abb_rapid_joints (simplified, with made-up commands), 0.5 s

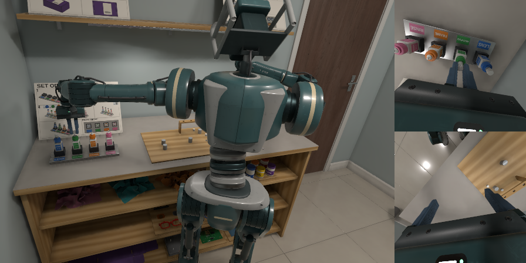R joints 91 14 -79 96 -88 101 -98, 416 3 256, 0 0 -100, 0 100 0, 110. L joints 87 118 -101 76 94 -78 -11, 126 724 127, -1 0 -100, -51 86 0, 13. Torso joints 441. Base. Camera -767 36 663, 89 11 -44, 17 -98 8
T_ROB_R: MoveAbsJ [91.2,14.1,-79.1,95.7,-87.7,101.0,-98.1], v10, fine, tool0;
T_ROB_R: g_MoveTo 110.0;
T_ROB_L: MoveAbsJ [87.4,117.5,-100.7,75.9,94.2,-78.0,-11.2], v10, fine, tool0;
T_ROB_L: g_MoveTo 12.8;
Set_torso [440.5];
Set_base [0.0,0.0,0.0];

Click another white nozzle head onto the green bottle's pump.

T_ROB_R: MoveAbsJ [91.3,13.9,-79.1,95.5,-87.7,101.1,-98.1], v10, fine, tool0;
T_ROB_L: MoveAbsJ [87.7,117.1,-102.7,75.2,94.6,-76.5,-11.6], v20, fine, tool0;
T_ROB_L: g_MoveTo 0.0;
Set_base [0.1,0.0,0.0];
